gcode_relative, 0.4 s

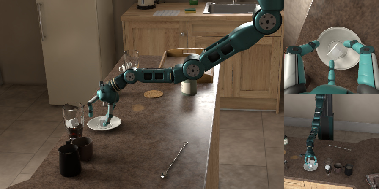R 764 20 44, 34 4 -94, -93 -12 -34, 76, tips 0 -46 152, 40 23 152, -40 23 152. Camera 191 1840 902, 19 -91 -37, -98 -19 -5

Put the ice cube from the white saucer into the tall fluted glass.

G91 G1 X0.0 Y0.0 Z0.0 A0.0 B0.0 C0.0 S58.5
M100 (index) -14.1 -7.2 1.8
M100 (middle) 14.0 -7.2 1.8
